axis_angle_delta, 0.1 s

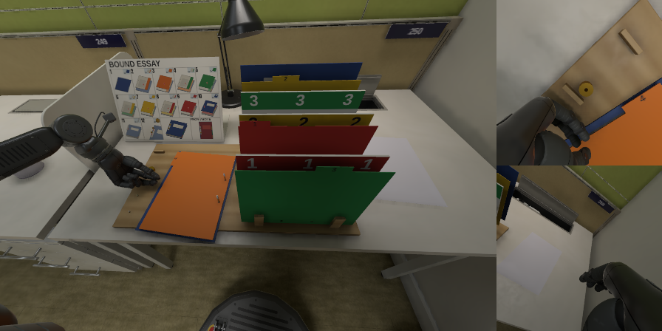R 369 -477 385, 0 0 -100, 100 0 0, 96, tips 15 -12 123, 21 106 124, 4 106 125, -13 107 122, -28 104 102. L 424 396 54, 7 -89 -46, 6 -46 89, 6, tips 15 -38 123, 23 -59 126, 6 -59 125, -10 -41 58, -22 -41 52. Base. Head 13 40. Camera 164 19 496, 62 17 -76, 22 -98 -4

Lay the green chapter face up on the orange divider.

right position: 0.0 0.0 0.0
left position: 0.0 0.0 0.0; gripper: 0.9; thumb: 0.0 0.2 0.0; index: 0.1 -0.1 0.0; middle: 0.0 -0.1 0.0; ring: 0.0 0.1 0.3; little: 0.1 0.1 0.6
base: 0.0 0.0 0.0
head: 0.1 0.0
